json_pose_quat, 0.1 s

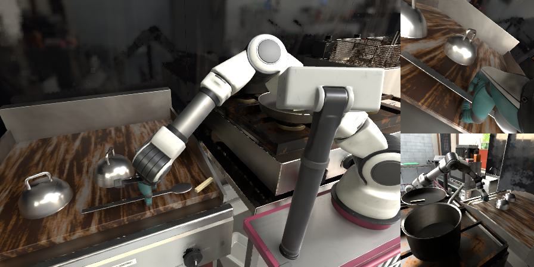R 537 509 -2, 0 3 -100, 100 0 0, 16, tips 17 25 106, 17 68 108, 7 43 74, -10 40 66. Camera -6 533 497, 83 -32 -46, -36 -93 -1
{"arm": {"position": [0.537, 0.509, -0.002], "rotation": [0.011, -0.708, -0.706, -0.012], "gripper": 0.016, "thumb": [0.017, 0.025, 0.106], "index": [0.017, 0.068, 0.108], "middle": [0.007, 0.043, 0.074], "ring": [-0.010, 0.040, 0.066]}}

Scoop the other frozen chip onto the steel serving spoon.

{"arm": {"position": [0.537, 0.509, -0.005], "rotation": [0.010, -0.720, -0.694, -0.011]}}
